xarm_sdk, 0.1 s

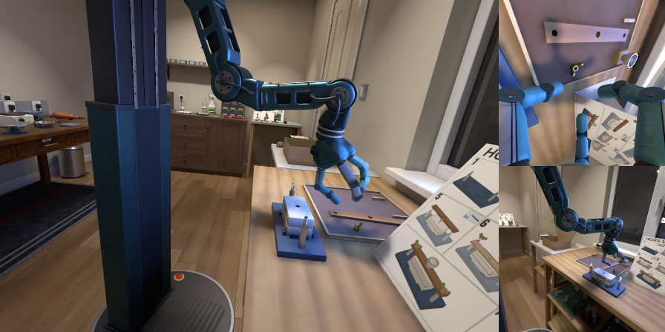R 549 -23 100, 56 -3 -83, 80 -27 54, 55, tips 0 -40 147, 30 17 139, -29 17 139. Base. Camera 463 -604 309, -28 92 -29, 94 32 9
arm.set_servo_cartesian([549.1, -22.7, 99.9, 146.8, -7.3, 76.0])
arm.set_gripper_position(318)
arm.move_thumb(0.0, -40.0, 147.0)
arm.move_index(29.8, 17.2, 139.3)
arm.move_middle(-29.0, 16.8, 139.0)
base.move(0.0, 0.0, 0.0)

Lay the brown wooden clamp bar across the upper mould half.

arm.set_servo_cartesian([566.3, -12.8, 101.2, 142.8, 2.3, 91.4])
arm.set_gripper_position(295)
arm.move_thumb(0.0, -34.7, 140.5)
arm.move_index(29.3, 16.6, 137.8)
arm.move_middle(-28.6, 16.2, 137.8)
